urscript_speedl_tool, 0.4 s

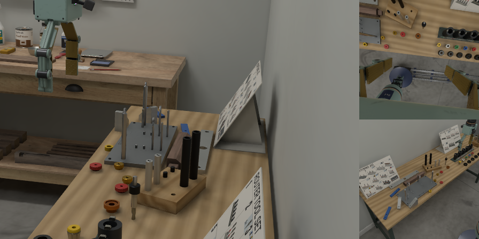R -284 350 1342, 0 100 0, -14 0 -99, 176. Camera 1558, 2 30 95, 100 -6 0

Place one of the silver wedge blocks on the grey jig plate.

speedl(in_tool([0.000, 0.000, 0.104, 0.00, 0.00, 0.00]), a=5)
rq_move(0)
